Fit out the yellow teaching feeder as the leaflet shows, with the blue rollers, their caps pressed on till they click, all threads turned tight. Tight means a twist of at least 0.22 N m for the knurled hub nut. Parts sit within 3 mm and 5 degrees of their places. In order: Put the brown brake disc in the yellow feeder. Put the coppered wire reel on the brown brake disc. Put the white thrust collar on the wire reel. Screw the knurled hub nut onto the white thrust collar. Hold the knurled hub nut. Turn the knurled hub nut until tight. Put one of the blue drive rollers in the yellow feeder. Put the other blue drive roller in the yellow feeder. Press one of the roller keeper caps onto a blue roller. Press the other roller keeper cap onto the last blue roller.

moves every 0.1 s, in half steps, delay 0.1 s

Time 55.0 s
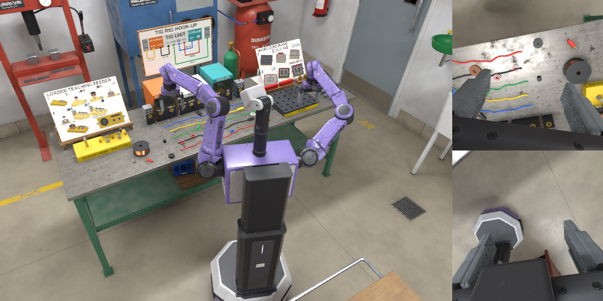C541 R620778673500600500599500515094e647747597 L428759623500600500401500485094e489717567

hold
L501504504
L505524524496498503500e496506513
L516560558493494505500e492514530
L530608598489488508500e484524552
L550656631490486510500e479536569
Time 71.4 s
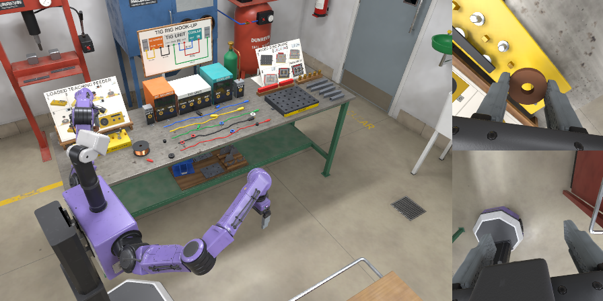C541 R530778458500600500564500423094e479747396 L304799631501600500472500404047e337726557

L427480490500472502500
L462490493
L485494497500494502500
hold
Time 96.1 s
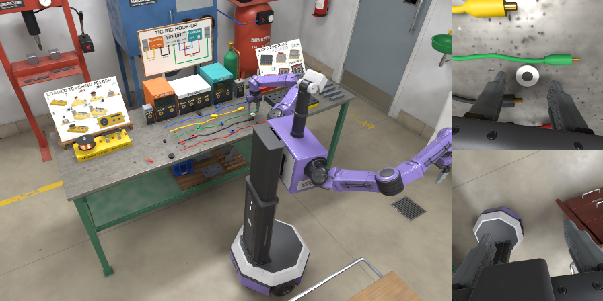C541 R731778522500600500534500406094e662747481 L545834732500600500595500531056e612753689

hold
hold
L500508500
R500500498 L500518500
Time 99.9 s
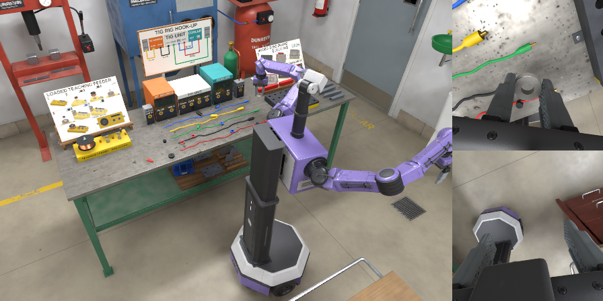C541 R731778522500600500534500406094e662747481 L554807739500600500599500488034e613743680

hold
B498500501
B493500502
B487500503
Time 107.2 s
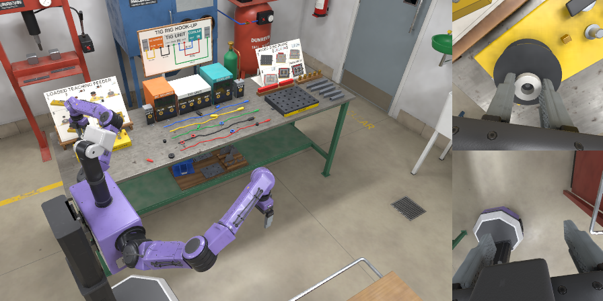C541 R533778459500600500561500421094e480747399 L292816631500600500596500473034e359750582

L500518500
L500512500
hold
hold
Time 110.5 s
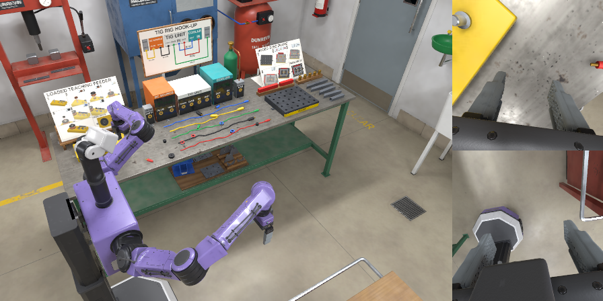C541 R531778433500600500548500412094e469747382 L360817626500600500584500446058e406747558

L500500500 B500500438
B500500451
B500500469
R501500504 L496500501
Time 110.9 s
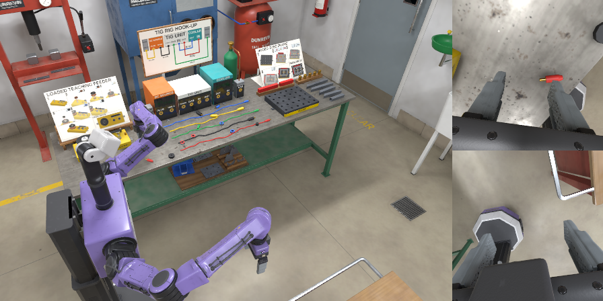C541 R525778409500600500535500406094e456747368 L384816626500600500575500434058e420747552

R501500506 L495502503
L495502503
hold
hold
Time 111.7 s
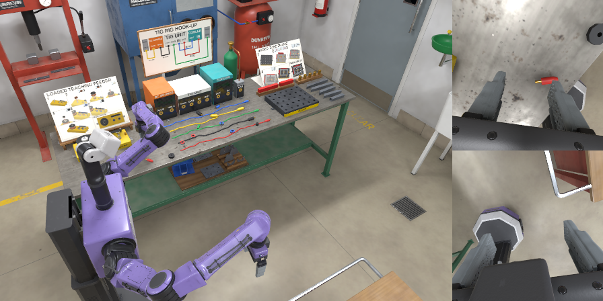C541 R525778410500600500535500406094e456747368 L384817626500600500575500434058e420747552

L530514496500504500500
L560528492500508500500
L584540490500510500500e527522470
L604548488500512500500e532530465
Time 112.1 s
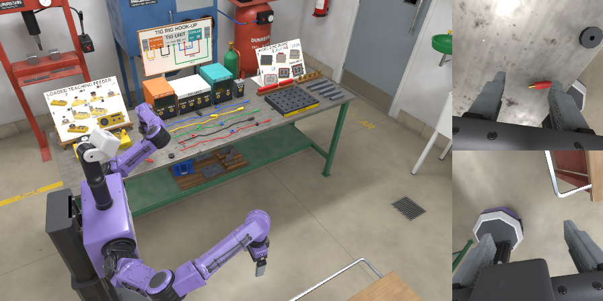C541 R525778410500600500535500406094e456747368 L392821625500600500572500431058e423749549

L609552486500512500500e531532463
L611552486500514500500e526530466
L603550486500514498500e523528471
L583540488500510498500
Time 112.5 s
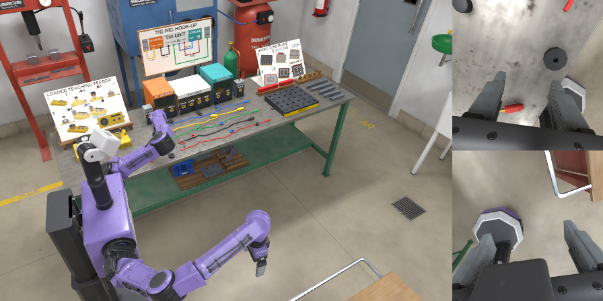C541 R525778410500600500535500406094e456747368 L411830623499600500567500425058e428755543

L558526493500508498500
L532514496
hold
hold
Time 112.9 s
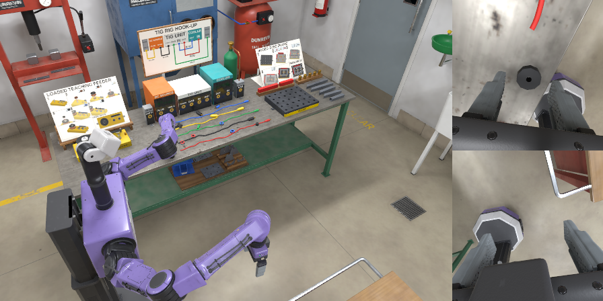C541 R525778410500600500535500406094e456747368 L419833622500600500564500423058e429756541

hold
L498508498500496500500
L497520496502490500500
L497534496502488500500
L497540496
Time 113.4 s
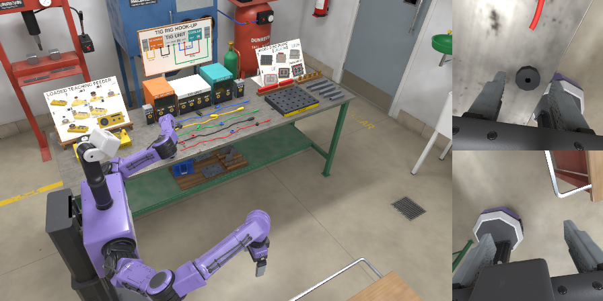C541 R525778410500600500535500406094e456747368 L418835621500600500566500425058e430757541

L498538498500496500500e507522503
L498532498
hold
L500508500
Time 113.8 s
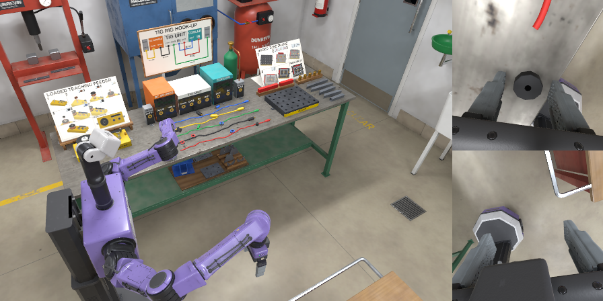C541 R525778410500600500535500406094e456747368 L418842621500600500569500427058e431761542

hold
L500500500500500500460
L500500500500500500460
L500500500500498500460
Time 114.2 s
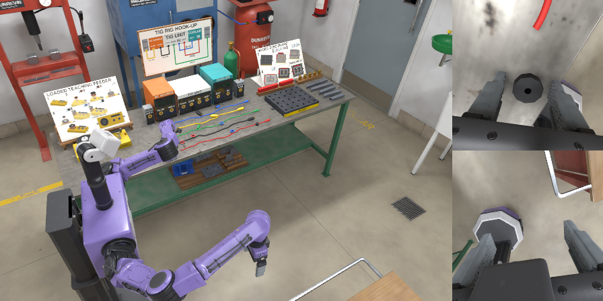C541 R525778410500600500535500406094e456747368 L418842621500600500568500427035e431761542

L500500500500500500490
L498500500500500500490
L498500500500500500490
hold
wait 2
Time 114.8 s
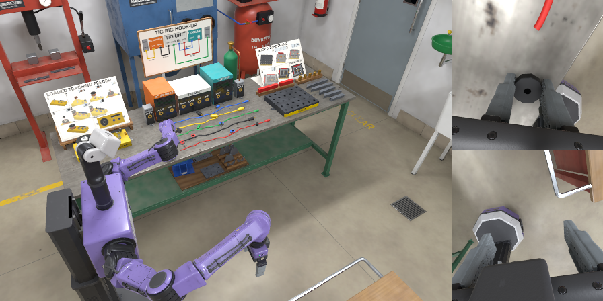C541 R525778410500600500535500406094e456747368 L418842621500600500569500428035e431761542

hold
L500484500
L496466501
L468442504500492500500e491472496
L432432507500484500500e484466509
L393432513500474500500e478464523
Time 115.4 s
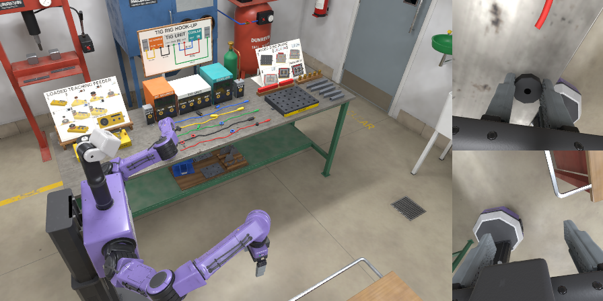C541 R525778410500600500535500406094e456747368 L415836621500600501570500429035e429757542

L371440515498470500500e471464538
L359448518498466500500e467470549
L356452516498466502500e464474554
L354454517500466502500e458476557
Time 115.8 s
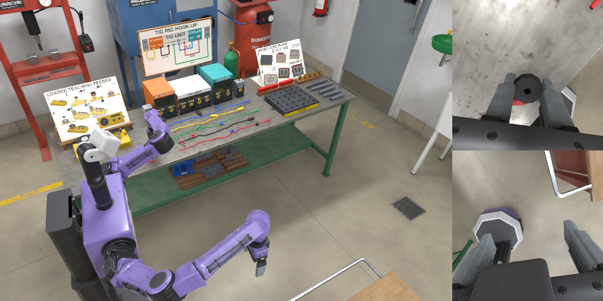C541 R525778410500600500535500406094e456747368 L393825624501600500582499443035e423751550

L354456515500466502500e453478562
L352458513500466500500e446480566
L352460513500464500500e440480567
L352460513500464502500e434482566
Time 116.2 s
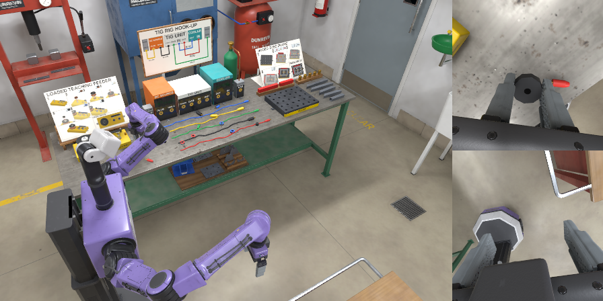C541 R525778410500600500535500406094e456747368 L368818627501600500592499461035e414747561

L351460511500464502500e427484565
L353460511500466502500e419488565
L351462509500466502500e410490563
L351464509500466502500e403492558
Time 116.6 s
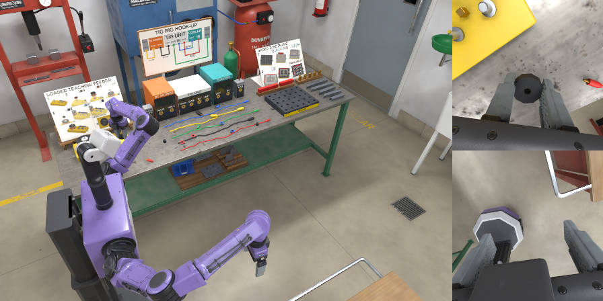C541 R525778410500600500535500406094e456747368 L342811628501600500598499482035e400744573

L351464509502464502500e397496555
L351464507502464502500e391498548
L353464507500464502500e386502541
L356466506500466502500e382506534
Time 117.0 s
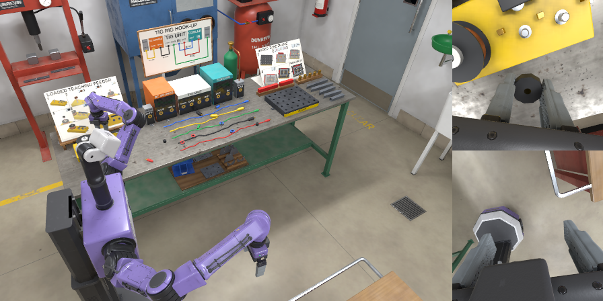C541 R525778410500600500535500406094e456747368 L316804630501600500600499503035e381743581

L366468504500468502500e387508525
L395476505502476502500e409510516
L429482502502484502500
L464490503502492502500
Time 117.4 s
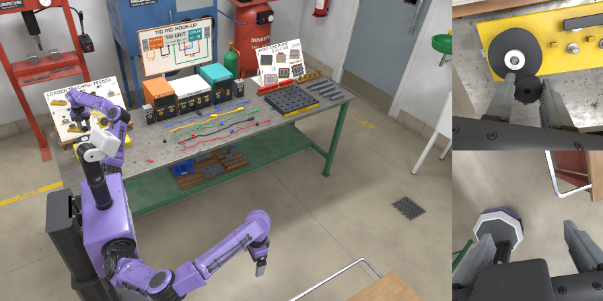C541 R525777410500600500535500406094e456747368 L294800630501600500598499521035e364744585

L486494503500496502500
L498498502
hold
hold
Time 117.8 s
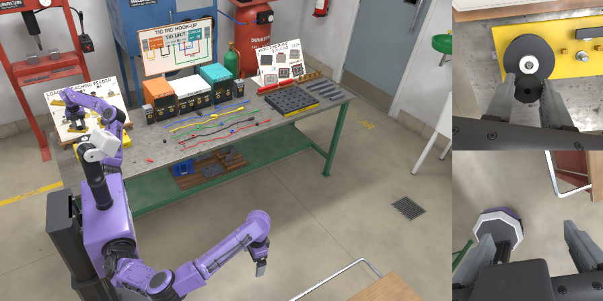C541 R525778410500600500535500406094e456747368 L291799630500600500597500524035e362745585

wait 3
L500498500
hold
L500498500
hold
hold
L500512502
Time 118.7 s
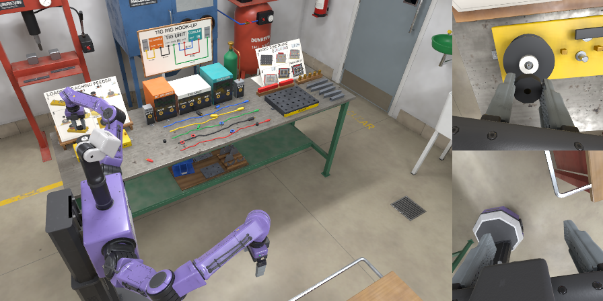C541 R525778410500600500535500406094e456747368 L291798630500600500597500524035e362745585

L500528502
L502554502
L503570504
L502568502
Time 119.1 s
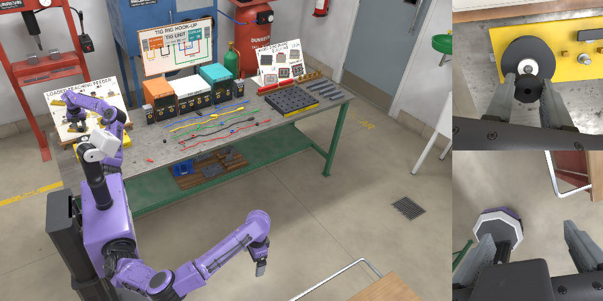C541 R525778410500600500535500406094e456747368 L292806631500600500597500523035e363747586

L500554502
L500536500e504516509
L500524498e502514508
L500514498
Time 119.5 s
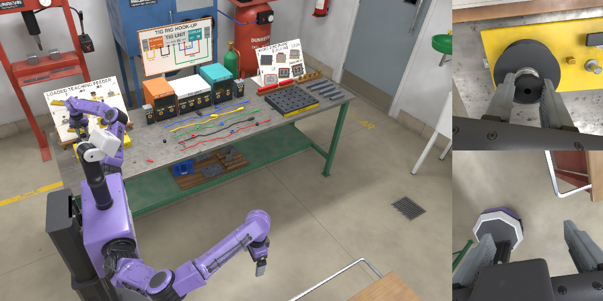C541 R525777410500600500535500406094e456747368 L292814631500600500597500523035e363750588

hold
hold
hold
L500500500500546500500
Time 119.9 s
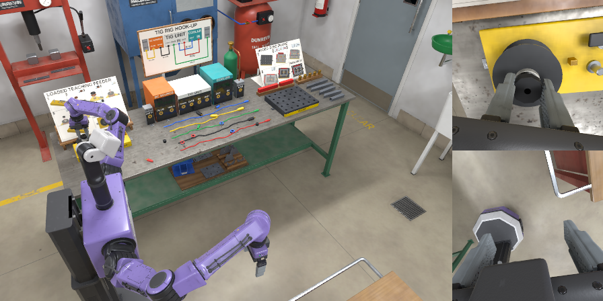C541 R525778410500600500535500406094e456747368 L292815631500600500597500524035e363750588

L500500500500592500500e498498500
L500500500500630500500
L502500500500638500500e500500500
L502500500500638500500
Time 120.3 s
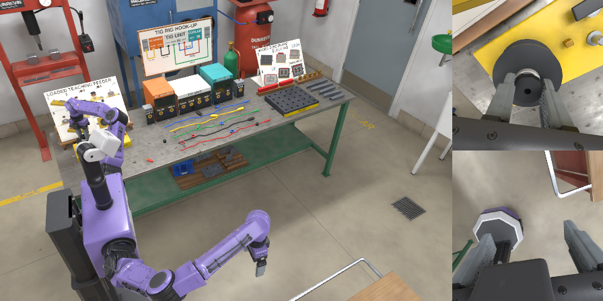C541 R525778410500600500535500406094e456747368 L292815631500600500592500461035e363750588

L502500500500638500500
L502500500500638500500e500496498
L502500500500640500500
L500500500500640500500e500500500
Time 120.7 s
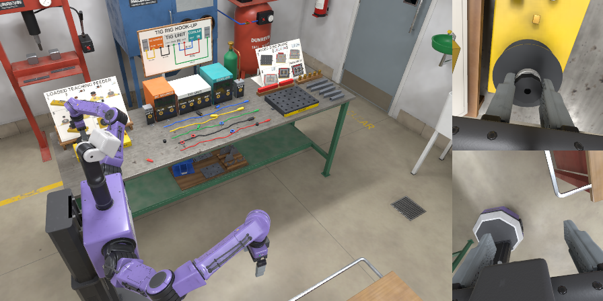C541 R525777410500600500535500406094e456747368 L292815631500600500533500406035e363749587

L502500500500640500500
L500500500500638500500e500500500
L502500500500638500500
L500500500500638500500
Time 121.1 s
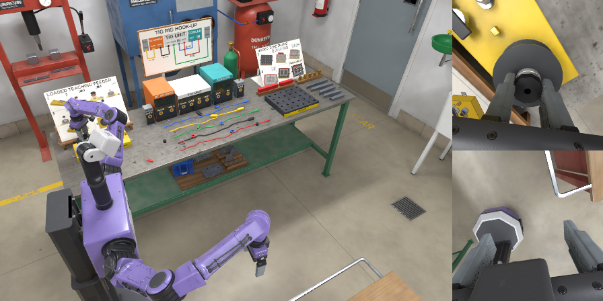C541 R525777410500600500535500406094e456747368 L292815631500600500452500412035e363749587

L500500500500640500500e499496496
L500500500502640500500
L500500500502640500500e502498498
L500500500502638500500
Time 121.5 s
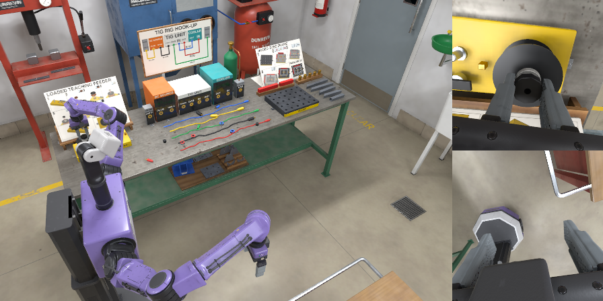C541 R525778410500600500535500406094e456747368 L292815631500600500403500477035e362748587

L500500500502638500500
L500500500502638500500e499494496
L500500500502640500500
L500500500502640500500
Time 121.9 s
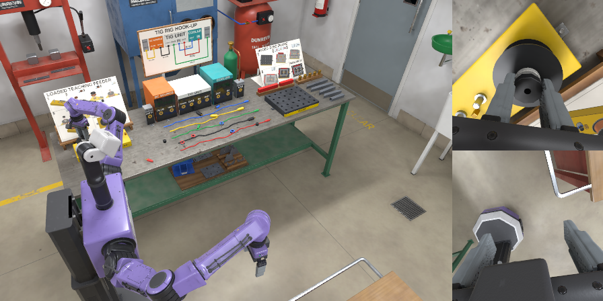C541 R525778410500600500535500406094e456747368 L292815631500600500418500557035e362747586

L500500500502640500500e497494496
L500500500502638500500
L500500500502638500500
L500500500502638500500e495492495
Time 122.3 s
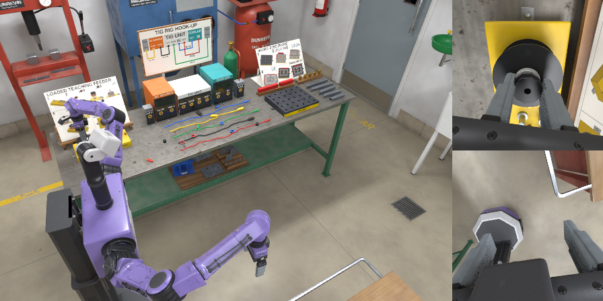C541 R525778410500600500535500406094e456747368 L292815631500600500487500599035e361746586

L500500500502632500500
L500500500502594500500
hold
hold
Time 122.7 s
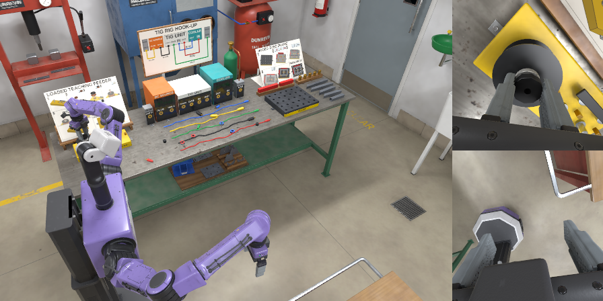C541 R525778410500600500535500406094e456747368 L292815631500600500547500589035e360745585

hold
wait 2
L500500500500500500514
hold
hold
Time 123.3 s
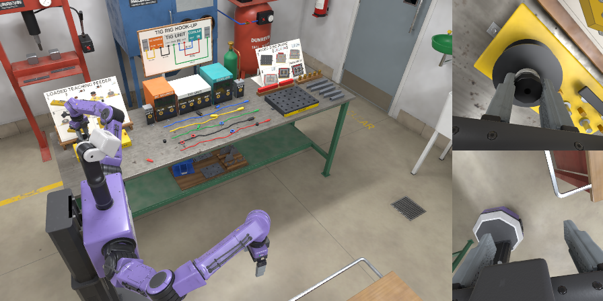C541 R525778410500600500535500406094e456747368 L292815631500600500547500588049e360745585

hold
L500500500502494500500
L500500500502456500500
L500500500500410500500e505508505
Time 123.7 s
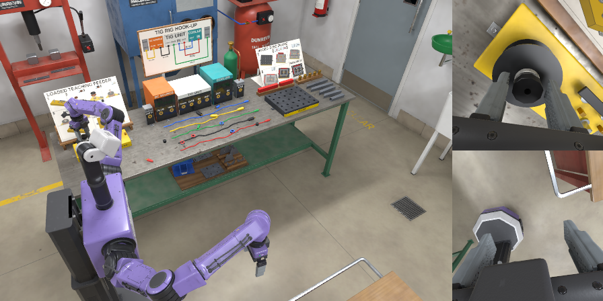C541 R525778410500600500535500406094e456747368 L292815631500600500542500591049e360745585

L500498500500376498500
L500500500500366498500
L500500500500364498500e505510505
L500500500500364500500
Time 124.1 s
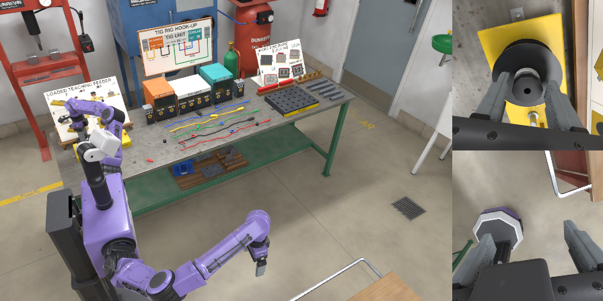C541 R525778410500600500535500406094e456747368 L292815631500600501467500594049e361746585

L500500500498364500500
L500500500500364500500e505506503
L500500500500364498500
L500500500500364498500
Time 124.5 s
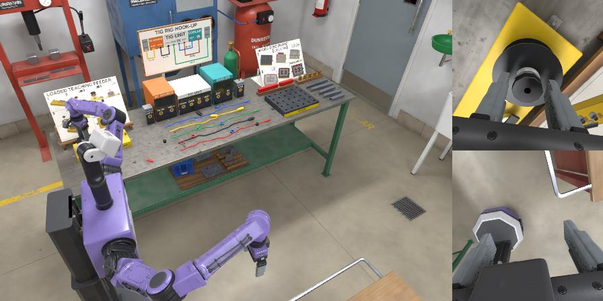C541 R525778410500600500535500406094e456747368 L292815631500600500408500540049e362747586

L500498500500364498500e503508504
L500500500500364500500
L500500500500364500500
L502500500500364500500e503504504
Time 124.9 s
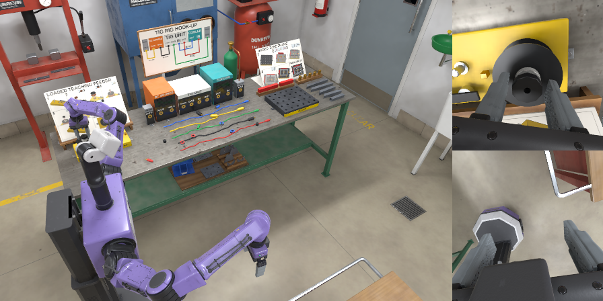C541 R525778410500600500535500406094e456747368 L292815631500600500408500460049e362748587

L500500500500364498500
L500500498500364498500
L500500500500364498500e501506504
L500500500500364500500
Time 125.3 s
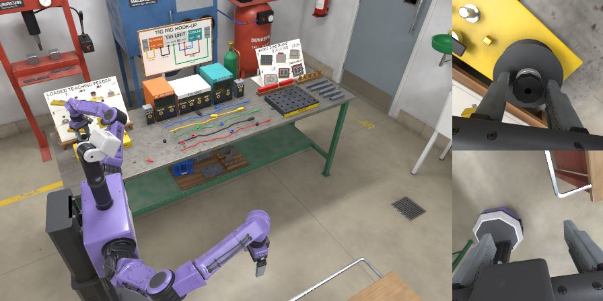C541 R525778410500600500535500406094e456747368 L292815631500600500467501406049e362749587

L500500500500364500500
L500500500500364500500e502504502
L500498500500364500500
L500498500500364500500
